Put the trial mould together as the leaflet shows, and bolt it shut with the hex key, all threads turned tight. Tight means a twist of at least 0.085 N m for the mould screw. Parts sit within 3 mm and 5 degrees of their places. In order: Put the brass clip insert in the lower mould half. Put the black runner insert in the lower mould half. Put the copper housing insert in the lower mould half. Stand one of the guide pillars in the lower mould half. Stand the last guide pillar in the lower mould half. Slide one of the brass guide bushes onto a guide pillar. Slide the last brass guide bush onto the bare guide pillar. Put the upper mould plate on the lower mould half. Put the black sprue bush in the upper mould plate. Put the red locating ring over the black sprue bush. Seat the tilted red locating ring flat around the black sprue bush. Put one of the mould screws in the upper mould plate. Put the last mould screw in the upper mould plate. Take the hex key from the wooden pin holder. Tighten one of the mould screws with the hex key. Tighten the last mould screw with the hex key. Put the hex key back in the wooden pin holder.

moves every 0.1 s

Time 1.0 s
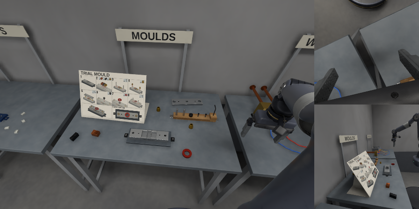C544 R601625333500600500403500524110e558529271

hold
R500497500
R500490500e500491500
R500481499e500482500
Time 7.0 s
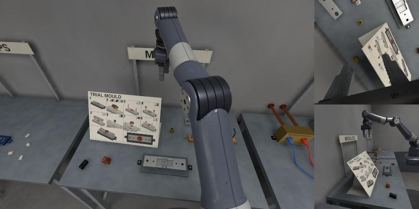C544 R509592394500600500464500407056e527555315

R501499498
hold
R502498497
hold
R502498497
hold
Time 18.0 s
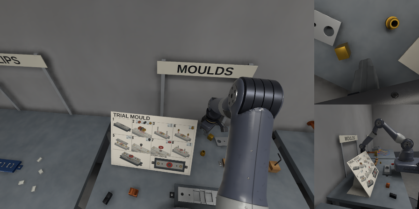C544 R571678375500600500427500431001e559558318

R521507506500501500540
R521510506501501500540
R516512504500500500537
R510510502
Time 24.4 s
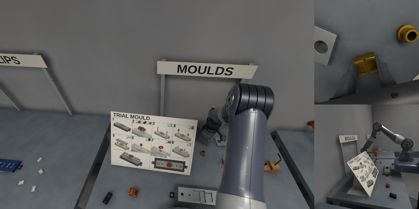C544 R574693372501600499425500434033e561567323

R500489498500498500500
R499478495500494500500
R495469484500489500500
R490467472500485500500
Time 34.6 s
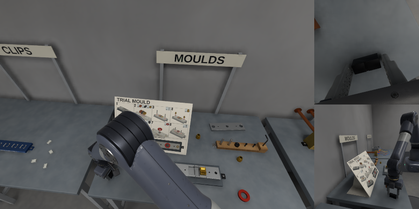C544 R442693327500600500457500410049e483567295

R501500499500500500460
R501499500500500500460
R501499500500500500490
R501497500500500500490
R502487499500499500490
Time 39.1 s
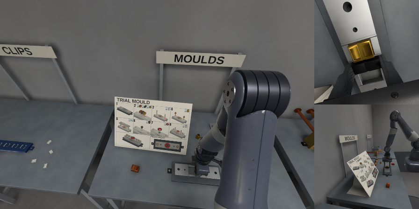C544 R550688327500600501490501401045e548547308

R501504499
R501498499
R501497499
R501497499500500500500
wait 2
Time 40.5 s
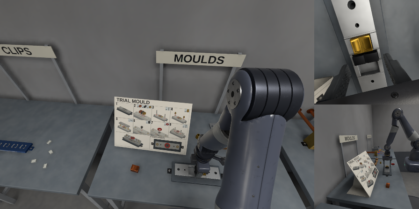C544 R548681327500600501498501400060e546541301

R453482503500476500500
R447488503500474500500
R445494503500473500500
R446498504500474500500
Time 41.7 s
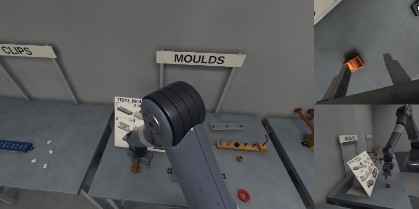C544 R479680332501600500590499457060e506549297

R474513502500485501500
R487510501500492501500
R496506500500496501500
R500502500
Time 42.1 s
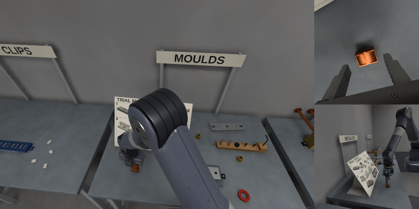C544 R472685333500600500596500472060e500554299

hold
hold
hold
R501508499
R501517499500499500500
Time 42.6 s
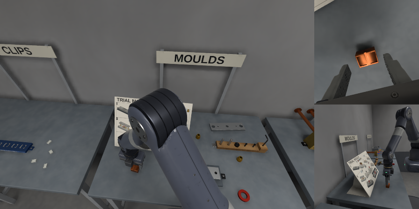C544 R471687333500600500596500472060e500555300

R501519499
R501515499500500500460
R501508499500500500460
R500502500501500500460
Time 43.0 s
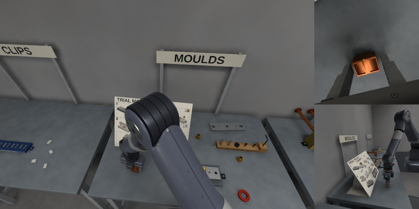C544 R472693333500600500596500473046e497560303

R500500500501500500460
R501499499500500500490
R501500499500500500490
R501498500500501500490
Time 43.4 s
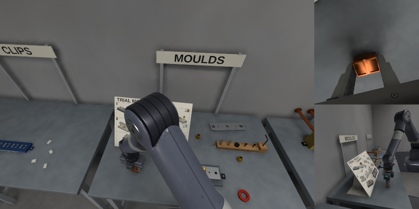C544 R472693333500600501596500472039e497560303

R502487500500504500500
R507475499500509500500
R522467498500517501500
R537465497500525500500
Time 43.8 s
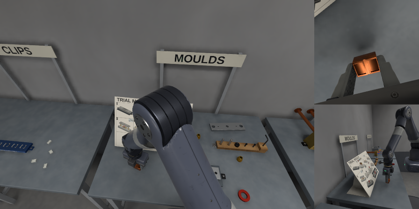C544 R478683332500600500589501455039e503553299

R548471496500528500500
R553479495500528500500
R555487495500528500500
R557491496500528499500
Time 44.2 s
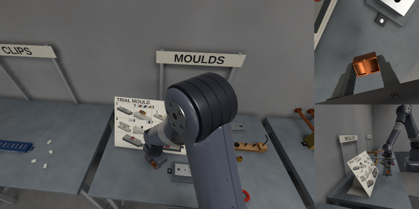C544 R500675331500600501562501422039e518542295

R558494496500528499500
R558497495500529500500
R558500495500529500500
R557503496500527499500
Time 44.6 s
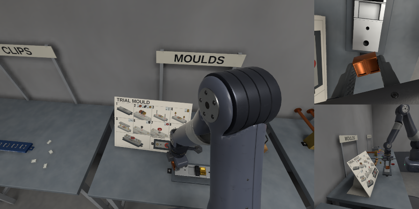C544 R525674329500600500524501403039e531538295

R554506496500526499500
R547509496500524500500
R534510497500518500500
R520509499500511499500
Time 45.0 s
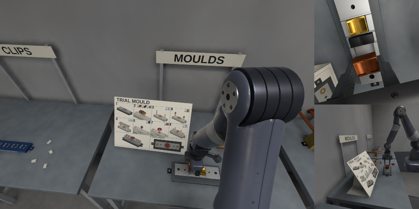C544 R542678327500600500493500400039e542540298

R509507500500505499500
R503504500500503500500
hold
R500500499
hold
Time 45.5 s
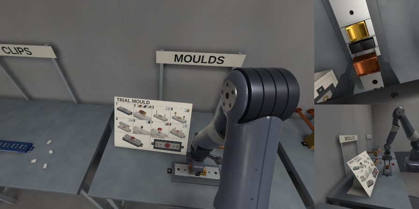C544 R544680328500600500489500401039e543541301

hold
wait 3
R501505500
R501511500
R501512500
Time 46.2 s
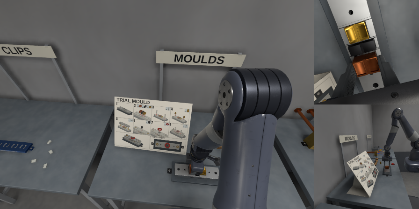C544 R544683328500600500489500401039e543543303

R500508499
R500508499
R501509499
R501506499
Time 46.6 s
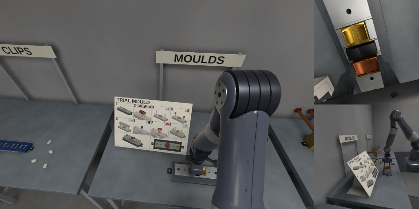C544 R544687328500600500489500401039e543546307

hold
hold
R501500499500499500515
hold
hold
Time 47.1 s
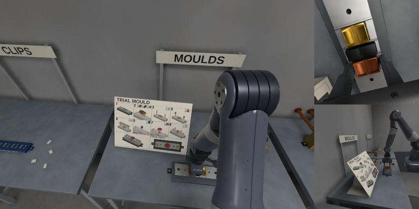C544 R544687328500600500490500400051e544547308

hold
R500493500500500500482
R501482500
R507472504
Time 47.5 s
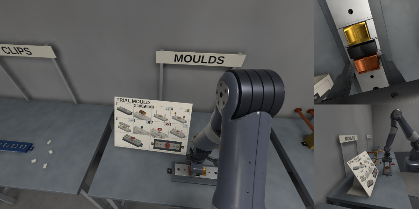C544 R544684328500600500490500400046e544544305

R518465513
R529466523
R536474529
R541483532
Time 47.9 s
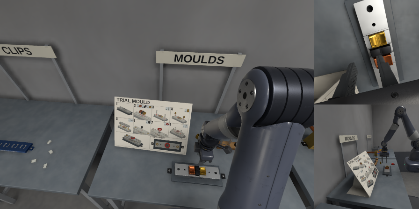C544 R555671337500600500490500400036e550538296

R543488534
R543493535
R543496535
R544499535
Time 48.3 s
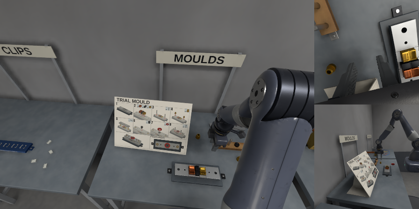C544 R573667351500600500490500400036e558542301

R544502534
R539506531
R532509526501501500500
R523510518
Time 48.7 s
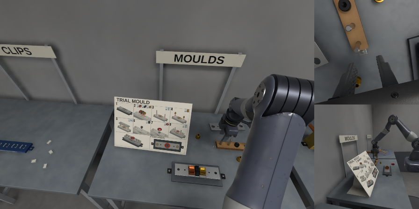C544 R590669365499600500490500401036e567552309

R512509509
R505506503
hold
hold
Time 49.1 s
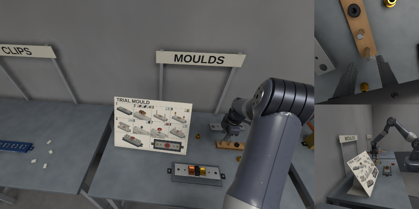C544 R594672368500600500489500401036e570555312

hold
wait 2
R499499499
hold
R499499499
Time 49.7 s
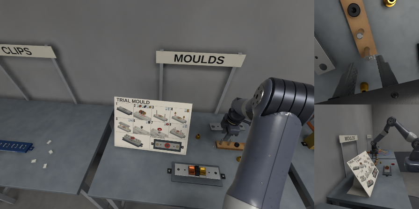C544 R593672368500600500490500401036e570555311

hold
hold
R500507499
R500516498
R500519498
